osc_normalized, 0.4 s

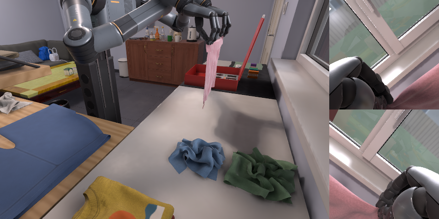R 602 -140 1116, 26 0 -97, 97 1 26, 0, tips 16 46 121, 24 55 124, 6 54 123, -13 51 121. L 601 106 1118, 26 -4 -96, -96 8 -26, 0, tips 13 -51 119, 24 -48 122, 6 -58 125, -13 -50 121. Base. Camera 748 -831 1199, -38 80 -47, 91 42 0

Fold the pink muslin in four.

[-0.001, -0.012, 0.001, 0.005, 0.000, -0.001, 1.00, 0.000, 0.000, 0.000, 0.000, 0.000, 0.000, 0.000, 0.000, 0.000, 0.000, 0.000, 0.000, -0.001, -0.010, -0.002, 0.000, 0.000, 0.000, 1.00, 0.000, 0.000, 0.000, 0.000, 0.000, 0.000, 0.000, 0.000, 0.000, 0.000, 0.000, 0.000, 0.000, 0.000, 0.062]
